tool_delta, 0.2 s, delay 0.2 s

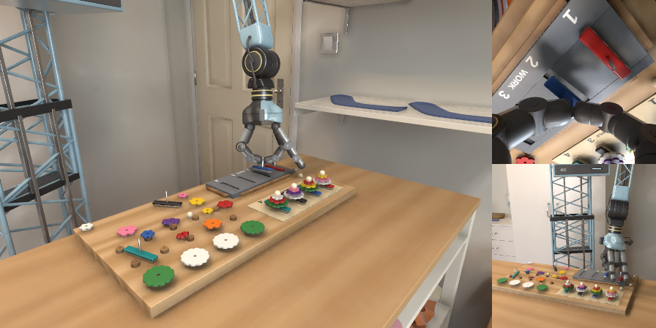R 48 304 895, 2 98 -18, 100 -4 -7, 0, tips 0 -14 157, 30 106 172, 0 9 159, -30 106 172. Camera 373, 0 32 95, 100 1 0

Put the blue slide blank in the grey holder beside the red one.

R502498503500500496500t500502499i500503498m500496497r500503498
